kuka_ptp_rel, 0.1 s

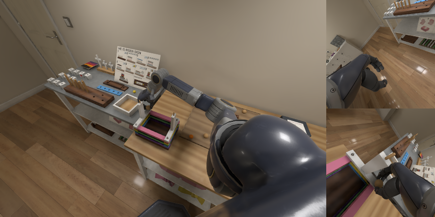R joints 49 66 -71 75 70 -72 -28, 579 -261 124, -3 -17 -98, 71 69 -15, 22, tips 15 28 124, 24 64 126, 6 65 125, -10 42 56, -22 42 51. L joints 87 56 -49 118 58 -102 12, 386 410 251, 0 0 -100, -99 -17 0, 32, tips 15 -23 124, 23 -70 125, 7 -70 125, -10 -40 66, -22 -39 59. Torso joints 609. Base. Head -34 46. Camera 100 -45 651, 57 -39 -72, -56 -83 0

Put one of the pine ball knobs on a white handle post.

R: PTP_REL {A1 -0.05, A2 0.05, A3 0.04, A4 -0.07, A5 0.13, A6 -0.06, A7 -0.28}
R: GRIP(6.9)
R: SET_thumb({thumb_x -0.9, thumb_y -8.4, thumb_z 2.5})
R: SET_index({index_x 0.8, index_y 4.9, index_z 1.9})
R: SET_middle({middle_x 0.1, middle_y 3.5, middle_z 1.5})
L: GRIP(32.2)
